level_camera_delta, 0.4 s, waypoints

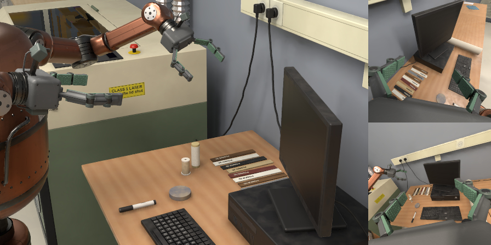R -185 395 1068, 76 25 60, 61 2 -79, 138. L 62 543 1629, 64 58 -51, -72 21 -66, 138. Camera 994, -1 41 91, 100 3 0

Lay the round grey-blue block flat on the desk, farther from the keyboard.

R500460500500500500500 L500500500
